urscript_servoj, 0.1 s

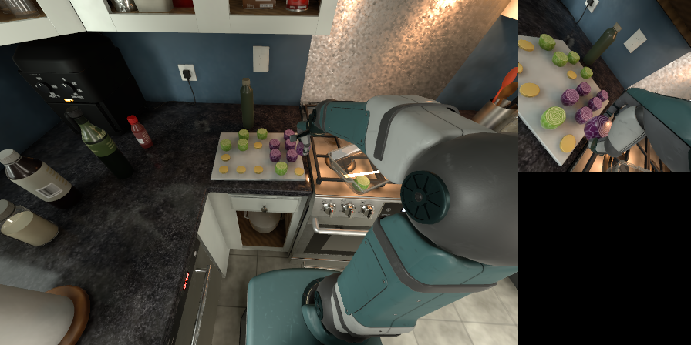R joints 0 0 119 23 -9, 540 14 1064, 2 -10 -100, 99 14 0, 25, tips 15 18 124, 15 73 125, 6 44 64. Torso joints 592. Base. Head 0 50. Camera 17 173 1539, 64 0 -77, 0 -100 0
servoj([-0.0084, 0.0038, 2.0823, 0.3994, -0.1611])
rq_move(188)
set_thumb([0.015, 0.018, 0.124])
set_index([0.015, 0.073, 0.125])
set_middle([0.006, 0.044, 0.064])
set_torso([0.592])
set_base([0.000, 0.000, 0.0000])
set_head([0.0016, 0.8729])

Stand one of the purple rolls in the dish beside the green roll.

servoj([0.1146, -0.0345, 2.1256, 0.3938, -0.1733])
rq_move(229)
set_thumb([0.016, 0.024, 0.123])
set_index([0.016, 0.066, 0.124])
set_base([0.000, 0.000, -0.0002])
